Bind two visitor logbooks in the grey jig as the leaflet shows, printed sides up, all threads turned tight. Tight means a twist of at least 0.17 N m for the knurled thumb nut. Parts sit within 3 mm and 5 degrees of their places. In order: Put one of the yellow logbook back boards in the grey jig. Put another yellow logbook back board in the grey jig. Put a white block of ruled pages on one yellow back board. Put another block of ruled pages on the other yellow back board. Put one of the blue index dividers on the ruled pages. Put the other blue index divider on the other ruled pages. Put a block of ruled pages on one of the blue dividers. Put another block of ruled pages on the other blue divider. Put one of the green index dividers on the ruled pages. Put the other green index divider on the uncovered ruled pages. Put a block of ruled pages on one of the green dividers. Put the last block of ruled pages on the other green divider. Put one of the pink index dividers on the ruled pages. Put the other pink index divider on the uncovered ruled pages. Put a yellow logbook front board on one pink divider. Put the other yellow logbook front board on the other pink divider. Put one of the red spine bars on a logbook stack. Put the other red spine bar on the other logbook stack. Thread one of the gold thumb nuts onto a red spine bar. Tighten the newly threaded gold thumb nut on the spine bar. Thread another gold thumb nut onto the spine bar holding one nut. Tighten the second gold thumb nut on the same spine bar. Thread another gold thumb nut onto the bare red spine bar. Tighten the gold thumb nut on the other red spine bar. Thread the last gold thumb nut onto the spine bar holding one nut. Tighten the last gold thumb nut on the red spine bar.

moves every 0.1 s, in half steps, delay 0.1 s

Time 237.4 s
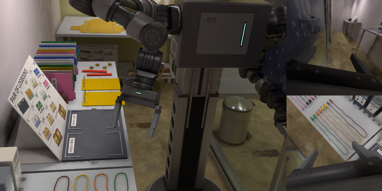C527 R498632445481587454408500538110e461543494 L664667504513517402402518490110e648652636

B507500500
B501500496
B499500489
B498500479
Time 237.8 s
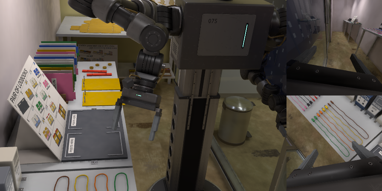C527 R497632446480587454408500540110e460543494 L663666503512517402402518491110e648652634

B498500470
R498502498 L499500496 B497500460
R497500503 B496500453
R497498505 B495500445
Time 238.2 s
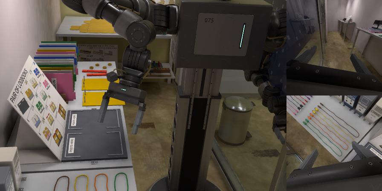C527 R481632458475587457413500550110e450543510 L652667494501517401402518502110e653652627

L499498503 B495500439
L498500501 B495500433
R500500500 B494500429
R498500501500502500500 B494501425
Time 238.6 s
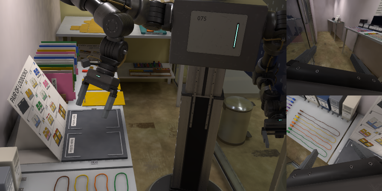C527 R457632483467587463425500566110e437543540 L632667485481517403404518522110e659652614

B494501421
B494501421
B493501420
B493501421
